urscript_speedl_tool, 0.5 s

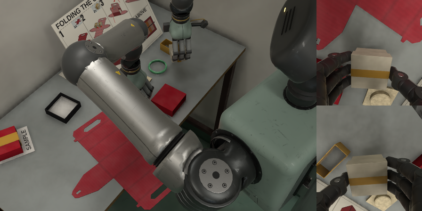R 70 982 1015, -1 100 1, 19 1 -98, 52, tips 0 -37 145, 23 33 147, 0 33 147, -23 33 147. L -85 1018 819, 1 100 0, -95 1 32, 52, tips 0 37 145, 23 -33 147, 0 -33 147, -23 -33 147. Base. Camera 1089, 0 79 61, 100 0 0

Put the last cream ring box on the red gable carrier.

speedl(in_tool([-0.089, 0.148, 0.007, 0.00, 0.00, -0.56]), a=5) # right
rq_move(178) # right
set_thumb([0.000, 0.000, 0.000]) # right
set_index([0.000, 0.000, 0.000]) # right
set_middle([0.000, 0.000, 0.000]) # right
set_ring([0.000, 0.000, 0.000]) # right
speedl(in_tool([0.038, 0.057, -0.073, 0.00, 0.00, 0.47]), a=5) # left
rq_move(179) # left
set_thumb([0.000, 0.000, 0.000]) # left
set_index([0.000, 0.000, 0.000]) # left
set_middle([0.000, 0.000, 0.000]) # left
set_ring([0.000, 0.000, 0.000]) # left
set_base([0.000, 0.000, 0.000])
